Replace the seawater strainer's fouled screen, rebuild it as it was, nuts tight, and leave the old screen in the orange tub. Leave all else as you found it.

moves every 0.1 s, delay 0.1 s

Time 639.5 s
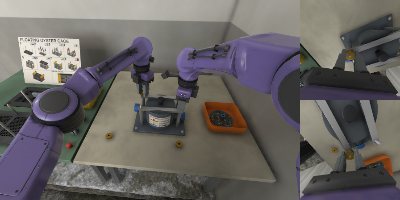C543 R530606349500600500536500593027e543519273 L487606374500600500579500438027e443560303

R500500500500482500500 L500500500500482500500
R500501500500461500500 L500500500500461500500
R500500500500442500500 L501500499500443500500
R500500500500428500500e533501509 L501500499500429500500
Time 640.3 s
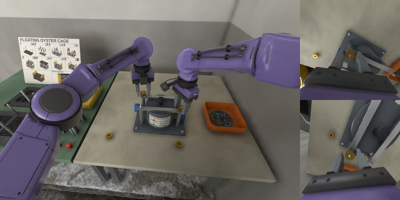C543 R530607349500600500433500574040e558520276 L488606374500600500591500541040e445556302

R500500500500420500500e537513512 L500500500500419500500
R500500500500420500500 L500500500500419500500
R500500500500420500500 L499499500500420500500
R500499500500420500500 L500499500500420500500
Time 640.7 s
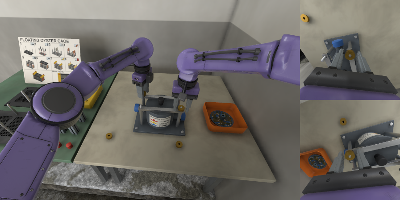C543 R530607349500600500400500495040e569524280 L488607374500600500524500597040e446554301

R500499500500419500500e530521512 L499500499500420500500
R500499500500419500500 L500500500500419499500
R500500500500420500500 L499500500500419500500
R501500501500420500500e524525512 L500500500500419500500
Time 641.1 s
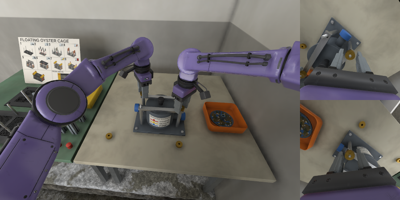C543 R530606349500600500442500419040e578531284 L488606374500600500440500580040e448551300

R500500500500420500500 L500500499499419500500
R500500500500420500500 L500499500500419499500e503496498
R500500500500420500500 L500499500500419499500
R500500500500419500500e516527510 L500499500500419500500
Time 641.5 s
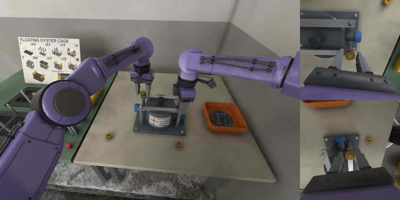C543 R530606349500600500526500403040e585539287 L488606374500600500400500503040e450550299

R500500500500419500500 L499500500500420500500
R500500500500419500500 L500500500500420500500
R501500500500420500500e511526508 L500500500500420500500
R500500500500420500500 L500500500500419500500
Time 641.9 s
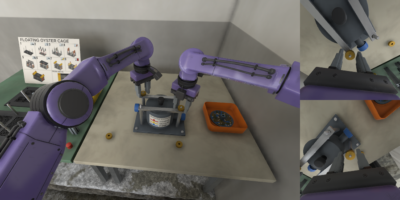C543 R530606349500600500592500460040e589547290 L488606374500600500434500424040e452549297

R500500500500424500500 L500500500500423500500
R500500500500444500500 L500500500500444500500
R500500500500470500460 L500499500500469500460
R500500500500495500500 L500499500500495500500
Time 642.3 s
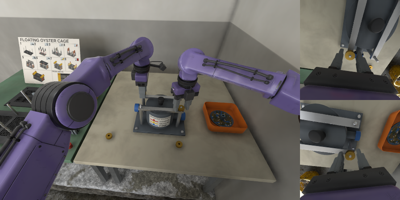C543 R530607349500600500594500535040e591553292 L488607374500600500506500400039e455548297

R500500500500514500500e501499499 L500499500500514500500
R500500500500538500500 L500499500500538500500
R500500500500558500500 L500499500500558500500
R500500500500572500500e494479493 L500499500500572500500
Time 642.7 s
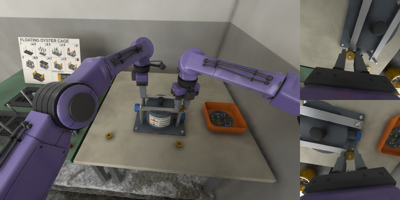C543 R530607349500600500599500517027e590551291 L488607374500600500487500401027e454549297

R500500500500578500500 L500499500500578500500
R500500500500580500500 L500499500500580500500
R500500500500581500500e488475492 L500499500500581500500e489504504
R500500500500581500500 L500499500500581500500
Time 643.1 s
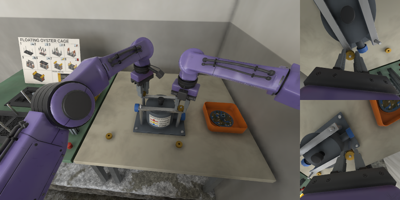C543 R530607349500600500578500437027e587543289 L488607374500600500417500444027e452549298

R499500500500581500500 L500499500500581500500
R499500500500580500500e483476491 L500499500500581500500
R499500500500580500500 L500499500500581500500
R499500500500581500500 L500499500500580500500
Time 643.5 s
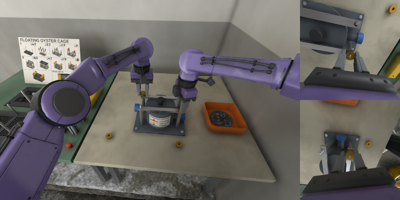C543 R530607349500600500500500400027e582535286 L487607374500600500405500530027e449551300

R499500500500581499500e476477490 L501499500500580500500
R499500500500581499500 L501499500500581500500
R499500500500581500500 L501499500500581500500
R500500501500581500500 L501499500500581500500
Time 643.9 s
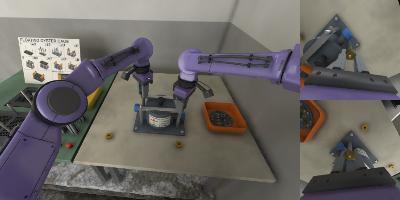C543 R530607349500600500422500437027e574527282 L487607374500600500463500593027e447553301

R500500501500580500500e468483489 L501499500500581500500e494509504
R500501501500580500500 L501499500500581500500
R500501501500580500500 L501499500500581500500
R500501501500581500500 L501499500500581500500
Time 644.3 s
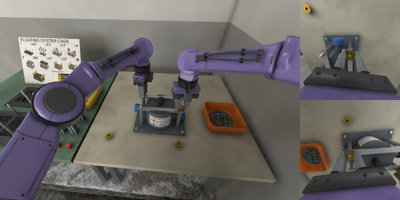C543 R530607349500600500402500521027e564522278 L488607374500600500549500587027e445556302

R500501501500581499500e464492491 L500499499500581500500
R500501501500581499500 L500499499500581500500
R500501501500581500500 L500499499500581500500
R500501500500580500500 L500499499500581500500e496509504
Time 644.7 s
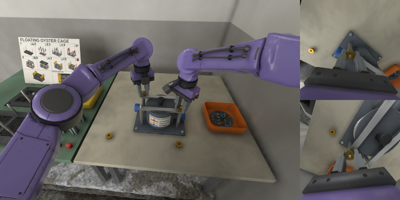C543 R530607349500600500456500590027e552519275 L488607374500600500599500516027e444557302

R500501500500576500500 L500499499500576500500
R500500500500556500500 L500499499500556500500
hold
L500499499500513500500
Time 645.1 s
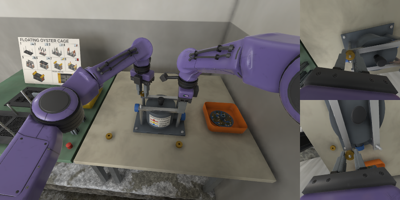C543 R530607349500600500530500595027e543519272 L488607374500600500582500443027e443560303

hold
hold
R500500500
R500500500499495500513 L500499499500495500513
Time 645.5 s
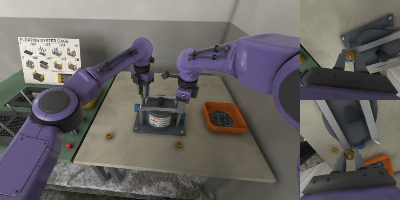C543 R530607349500600501536500593027e543519272 L488607374500600500578500438027e443560303

R500500500499488500500 L500499499500488500500
R500500500500471500500 L500500500500472500500
R500501500500451500500 L500501500500452500500
R500501499500434500500e530500507 L501500500500434500500
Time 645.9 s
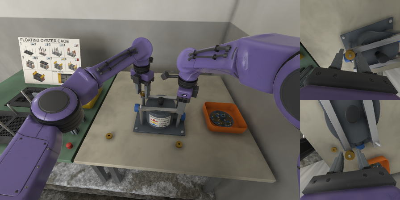C543 R530607349500600500520500598040e546519273 L488607374500600500588500452040e443559303

R500500499500424500500 L500500500500424500500
R500500500500421500500 L500500500500421500500e504495499
R500500500500420500500 L500500500500420500500
R500500500500420500500 L500500500499419500500
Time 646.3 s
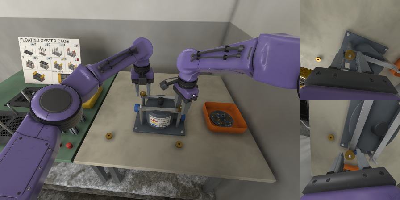C543 R530607349500600500442500582040e557520276 L488607374500600500595500531040e444557302

R500500500500419500500e537512511 L500499500500419500500
R500499500500419500500 L500499499500419500500
R500499500500419500500 L500500499500419500500
R500499500500420500500 L500500500500419500500
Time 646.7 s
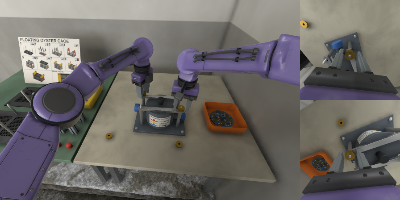C543 R530607349500600500400500506040e568524280 L488607374500600500535500594040e446554301

R500500500500420500500e532520512 L500500500500420500500
R500500500500420500500 L500499500500420500500
R501500500500420500500 L500500500500419500500e504496498
R500500500500420500500 L500500500500419500500
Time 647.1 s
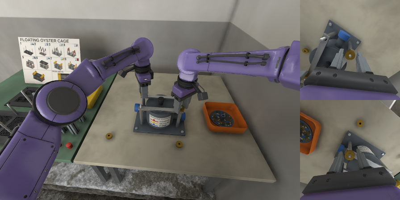C543 R530607349500600500433500426040e578530284 L488607374500600500450500586040e448552300

R500500500500420500500e523526511 L499500500500419499500
R499500500500420500500 L499500500500419499500
R500500500500420500500 L499500500500419499500
R501500500500419500500 L500499500499420500500
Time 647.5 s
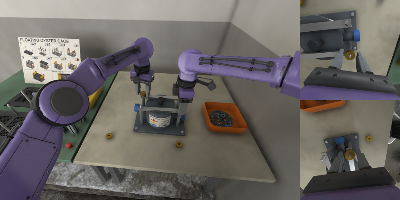C543 R530607349500600500515500401040e584538287 L488607374500600500401500514040e450550299

R501500500500419500500e515526510 L500499499499420500500
R500500500500419500500 L500500500500420500500
R500500500500420500500 L500500500500419500500
R500500500500420500500e510526508 L500500500500419500500
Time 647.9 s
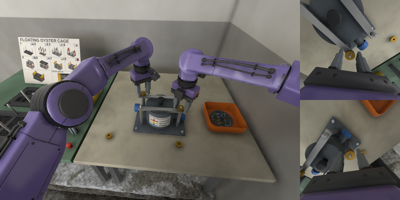C543 R530607349500600500587500450040e589546290 L488607374500600500426500432040e452549298

R500500500500420500500 L500499500500419500500
R500500500500433500500 L500499500500433500500
R500500500500456500500 L500499500500456500500
R500500500500483500460 L500500500500483500460
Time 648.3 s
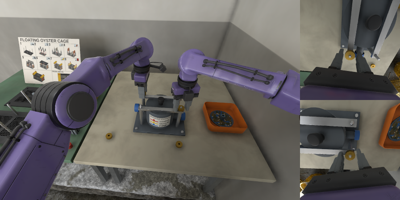C543 R530607349500600500595500530040e591553292 L488607374500600500501500400040e455548297

R499499500500505500500 L500500500500504500500
R499500500500526500500e498495499 L499500500500526500500
R500500500500548500500 L499500500500549500500
R500500500500566500500 L499500500500566500500
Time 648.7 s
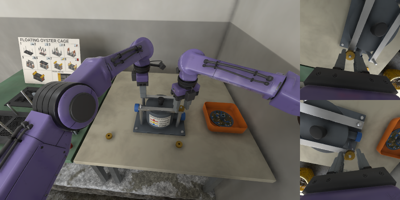C543 R530607349500600500597500525032e591552291 L488607374500600500495500400027e454549297

R500500500500576500500e493478493 L500500500500576500500e490503503
R500500500500580500500 L500500500500579500500
R500500500500580500500 L500500500500580500500
R500500500500581500500e487475491 L500500500500581500500
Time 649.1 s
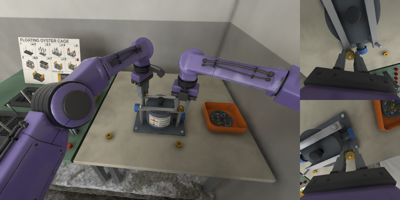C543 R530607349500600500584500446029e588544289 L488607374500600500424500435027e452550298

R499500500500581500500 L500500500500581500500
R499500500500581500500 L500500500500581500500
R499500500500580500500e482476490 L500500500500581500500
R499500500500580500500 L500500500500581500500
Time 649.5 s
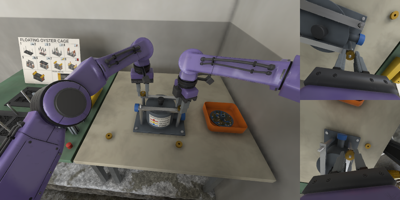C543 R530607349500600500511500401029e582536286 L487607374500600500402500519027e449551299

R499500500500581500500 L501500500500581500500
R499500500500581500500e476477490 L501500500500581500500
R499500500500581500500 L501500500500581500500e492508505
R499500501500581500500 L501500500500581499500
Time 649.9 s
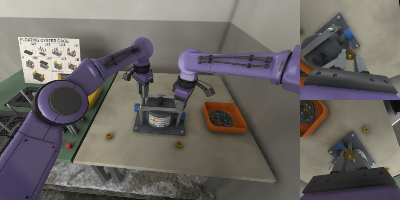C543 R530607349500600500430500429029e575528283 L487607374500600500453500588027e447552300

R499500501500581500500 L501500500500580499500
R500500501500581500500 L501500500500580499500
R500500501500580499500e467485489 L501500500500581500500
R500500501500580499500 L501500499500581500500
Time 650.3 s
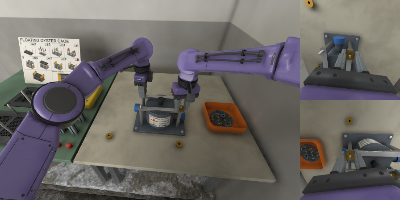C543 R530607349500600500401500511029e565522279 L487607374500600500539500592027e445555302

R500500501500580499500 L501500499500581500500
R500500501500581499500 L501500499500581500500
R500500501500581499500 L501500499500581500500e496511505
R500500501500581499500 L501500499500581500500
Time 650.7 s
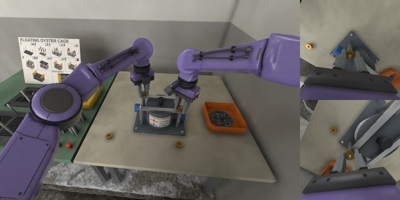C543 R530607349499600500446500584028e554520275 L488607374500600500596500527027e444557302

R500500500500580499500e465499492 L500500499500581500500
R500500500500567499500 L500500499500568500500
R500500500500543499500 L500500499500544500500
R500500500500521499500
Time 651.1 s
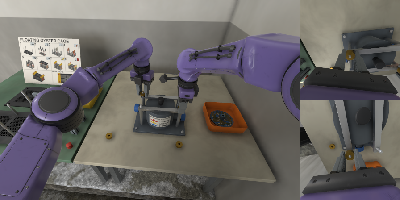C543 R530607349499600500525500597028e544519273 L488607374500600500585500447027e443560303

hold
hold
hold
L500500499500492500513
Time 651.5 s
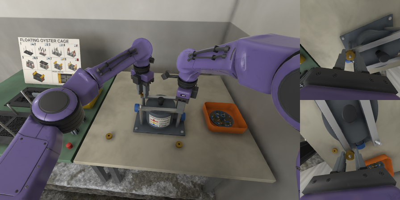C543 R530607349500600500537500593028e543519273 L488607374500600500579500438027e443560303

R500500500500498500512 L500500499500482500500
R500500500500491500500 L500500499500461500500
R500500500500481500500 L500500500500442500500
R500500500500462500500 L501500500499428500500
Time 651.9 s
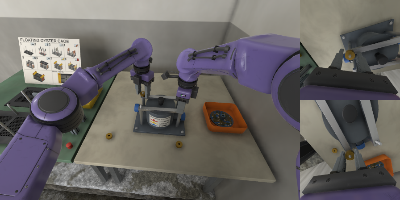C543 R530607349500600500532500595028e544519273 L488607374500600500591500459040e443559303

R500500500500444500500 L500500500499422500500e505494498
R500500500500431500500 L500499500499420500500
R500500500500425500500e535503509 L500500500500419500500
R500500500500423500500 L500500500500419500500
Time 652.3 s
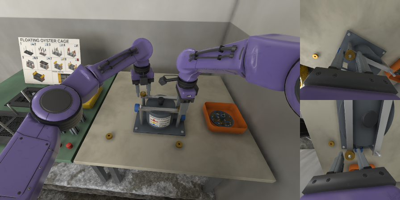C543 R530607349500600500474500596040e552520275 L488607374500600500591500541040e444557302

R500500500500422500500 L500500500500419500500
R500500500500422501500 L500500500500420500500
R500500500500422501500 L500499500499420500500
R500500500500423500500e535514511 L500500500499419500500e506496497
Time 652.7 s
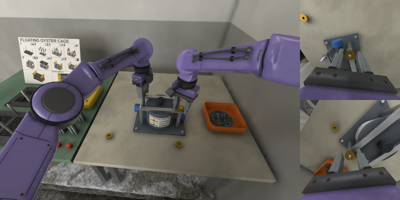C543 R530607349500600500410500543040e563522278 L488607374500600500525500597040e446554301

R500500500500423500500 L500499500499419500500
R500500500500423500500 L500500500500419500500
R500499500500422500500 L499500500500419500500
R500499500500422500500e528522511 L500500499500419500500
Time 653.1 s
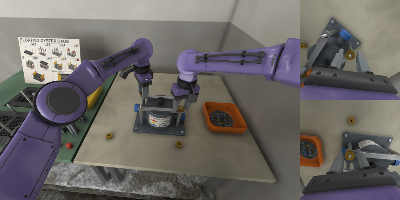C543 R530607349500600500409500459040e573527282 L488607374500600500440500580040e448552300

R500499500500422500500 L500499499500420500500
R501500500500423500500 L500500500499420500500
R501500501500423500500 L500500500499420500500
R500500500500423500500e521525510 L500500500500419500500
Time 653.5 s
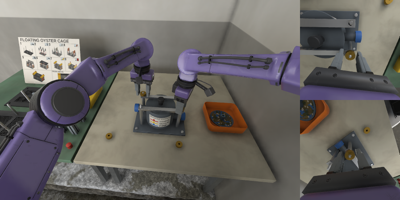C543 R530607349500600500471500404040e581534285 L488607374500600500400500504040e451550299

R500500500500422500500 L499499500500419500500e504496497
R500500500500422501500 L500499500500419500500
R500500500500422500500 L500500500500419500500
R500500500500423500500 L500500500500419500500
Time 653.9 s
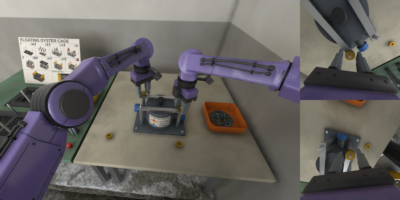C543 R530607349500600500554500416040e587543289 L488607374500600500435500424040e453549298

R500500500500427500500e510523507 L500500500500423500500
R500500500500447500500 L499500500500444500500
R500500500500471500460 L500500500500470500460
R500500500500496500500 L500499500500496500500
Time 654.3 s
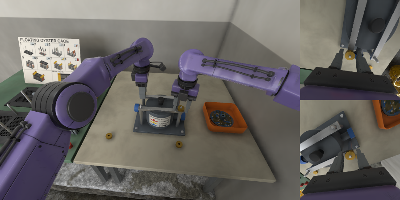C543 R530607349500600500597500474036e589548290 L488607374500600500506500400035e455549297

R500500500500514500500 L500499500500515500500
R500500500500537500500 L500499500500537500500
R500500500500556500500e493483495 L500499500500557500500
R499500500500569500500 L500499500500572500500
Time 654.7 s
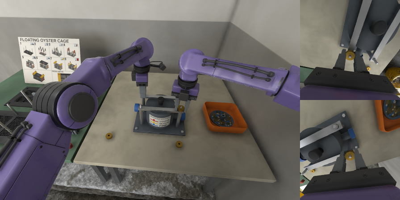C543 R530607349500600500590500457029e588545289 L488607374500600500487500401027e454549297

R499500500500575500500 L500499500500578500500
R499500500500577500500e486477492 L500499500500580500500
R499500500500578500500 L500499500500581500500
R499500500500578500500 L500499500500581500500e489504504
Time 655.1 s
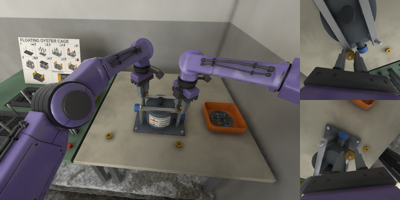C543 R530607349500600500531500405029e584538287 L487607374500600500417500444027e452550298

R499500500500578500500 L500499500500581499500
R499500500500578500500e478477490 L500499500500581499500
R499500500500578500500 L500499500500581500500
R499500501500578500500 L500499500500581500500
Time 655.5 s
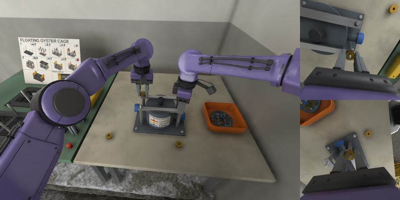C543 R530607349500600500448500415029e578530284 L487608374500600500404500530027e448551300

R499500501500578500500e472480490 L501499500500580500500
R499500501500578500500 L501499500500580500500
R499500501500578500500 L501499500500581500500
R500500501500578499500e467485490 L501499500500581500500
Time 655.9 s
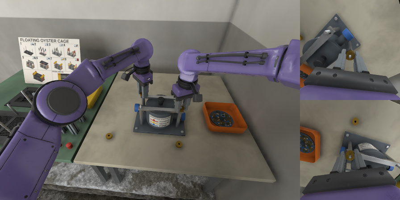C543 R530607349500600500401500484029e569524280 L488608374500600500463500593027e447553301

R500500501500578499500 L501499500500581500500
R500500501500578499500 L501499500500581500500e494510504
R500500501500578499500 L500499500500581500500
R500500501500578499500 L500499500500581500500
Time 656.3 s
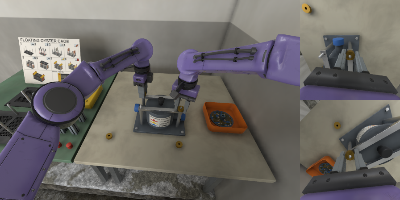C543 R530607349499600500424500565029e558520277 L488608374500600500549500587027e445556302

R500500501500578499500 L500499499500581500500
R501500501500578499500e465498492 L500499499500581500500
R501500501500574499500 L500499499500581500500
R501500500500554499500 L500499499500581500500
